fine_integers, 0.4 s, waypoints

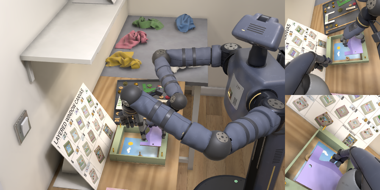R 475 -1 102, 0 0 -100, 96 -27 0, 69, tips 15 4 125, 24 88 126, 6 87 125, -10 42 57, -22 42 51. L 561 187 311, -17 20 -97, -19 95 23, 96, tips 15 12 123, 21 -106 124, 4 -106 125, -13 -107 122, -28 -104 102. Base. Camera 653 1139 1165, -9 -81 -59, -99 13 -2
47545,-140,10190,-25030,-18964,-43,6892,1467,386,12450,2394,8845,12551,580,8710,12519,-1036,4160,5654,-2171,4158,5079,56123,18726,31132,3134,-29595,-3280,9600,1504,1197,12309,2112,-10565,12424,401,-10618,12530,-1257,-10691,12154,-2816,-10436,10223,0,0,0

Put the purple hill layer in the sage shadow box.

53056,-1420,8936,-24882,-19179,-82,5430,1567,2385,12350,2289,7740,12552,594,7728,12406,-1047,4268,5603,-2129,4166,5052,56134,18690,31141,3164,-29594,-3293,9600,1503,1197,12309,2112,-10564,12424,401,-10618,12530,-1257,-10691,12154,-2816,-10436,10223,1,0,-2
